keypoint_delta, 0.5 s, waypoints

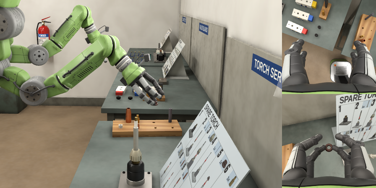R 57 317 1129, 70 69 -16, -22 1 -97, 32, tips 18 -24 147, 18 24 146, -18 15 148, -18 -16 148. L -189 268 1748, 44 89 14, 30 0 -95, 126, tips 18 74 147, 18 -74 147, -18 -74 147, -18 74 147. Base. Camera 1363, 0 26 97, 100 -1 0

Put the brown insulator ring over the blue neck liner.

R456483394497500464484499478i500500500m500487496r500512496 L500500500500500500500500500i500500500r500500500 B500500500
